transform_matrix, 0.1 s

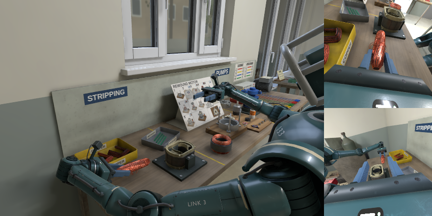R 526 -125 258, 3 100 -6, 100 -3 0, 54. L 552 310 49, -8 -89 -44, -100 9 -1, 34. Base. Camera -12 642 521, 69 -65 -32, -69 -73 0
right matrix: 0.001 1.000 0.029 0.526 0.060 -0.029 0.998 -0.125 0.998 0.001 -0.060 0.258; gripper: 0.054
left matrix: -0.044 -0.996 -0.079 0.552 -0.437 0.091 -0.895 0.310 0.898 -0.005 -0.439 0.049; gripper: 0.034
base: 0.000 0.000 0.000

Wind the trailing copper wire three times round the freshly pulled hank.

right matrix: 0.000 1.000 0.030 0.525 0.058 -0.030 0.998 -0.126 0.998 0.002 -0.058 0.258
left matrix: -0.046 -0.996 -0.078 0.552 -0.446 0.091 -0.890 0.310 0.894 -0.006 -0.449 0.027; gripper: 0.000
